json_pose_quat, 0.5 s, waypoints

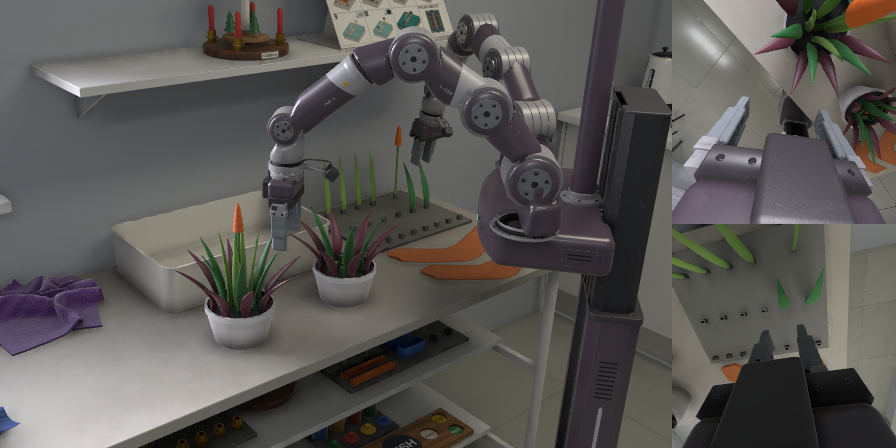R 340 -616 190, 16 -12 -98, -63 -78 -1, 36. L 523 235 284, 0 0 -100, 0 -100 0, 94. Base. Camera 143 1649 922, 18 -90 -39, -98 -20 2
{"right": {"position": [0.340, -0.616, 0.190], "rotation": [0.029, 0.938, -0.333, 0.096], "gripper": 0.036}, "left": {"position": [0.523, 0.235, 0.284], "rotation": [0.001, -1.000, 0.000, 0.001], "gripper": 0.094}, "base": [0.000, 0.000, 0.000]}

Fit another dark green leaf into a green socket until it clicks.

{"right": {"position": [0.344, -0.623, 0.175], "rotation": [0.034, 0.937, -0.334, 0.100]}, "left": {"position": [0.523, 0.237, 0.283], "rotation": [0.000, -1.000, 0.000, 0.000]}}
